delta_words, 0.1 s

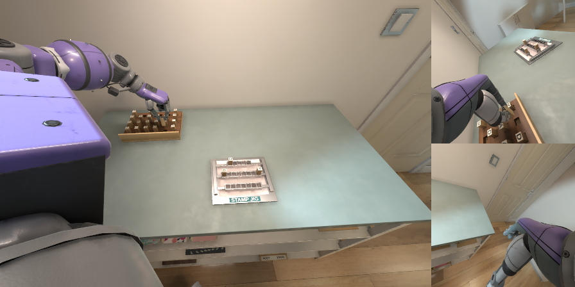R 435 209 -23, 0 100 0, 72 0 69, 96, tips 15 -12 123, 21 106 124, 4 106 125, -13 107 122. L -213 427 533, 0 100 0, -100 0 -10, 2, tips 15 -33 124, 16 -58 126, 7 -44 68, -10 -40 59. Base. Head 46 47. Camera 526, 0 74 68, 100 0 0

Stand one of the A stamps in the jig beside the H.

R right 0 L right 29 up 12 near 17 ccw 9 close 2t501491497i501508496m500500498r500499498 B500500500 E500500
